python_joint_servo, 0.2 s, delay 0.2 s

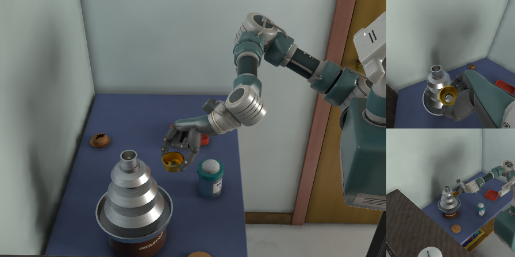R joints 113 15 -91 110 -117 89 -36, 519 133 297, 33 49 -80, 82 -57 -1, 29, tips 15 17 124, 15 77 125, 7 45 63, -10 43 56, -22 42 51. Torso joints 623. Base. Camera 322 929 1051, 14 -77 -63, -98 -19 0
arm.servo_j([1.980, 0.256, -1.586, 1.925, -2.037, 1.556, -0.623])
arm.gripper.move(0.029)
arm.move_thumb(0.015, 0.017, 0.124)
arm.move_index(0.015, 0.077, 0.125)
arm.move_middle(0.007, 0.045, 0.063)
arm.move_ring(-0.010, 0.043, 0.056)
arm.move_little(-0.022, 0.042, 0.051)
torso.move(0.623)
base.move(0.000, 0.000, 0.000)

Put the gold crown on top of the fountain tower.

arm.servo_j([2.039, 0.206, -1.526, 1.628, -1.958, 1.506, -0.871])
arm.gripper.move(0.014)
arm.move_thumb(0.016, 0.029, 0.122)
arm.move_index(0.016, 0.065, 0.124)
arm.move_little(-0.021, 0.041, 0.051)
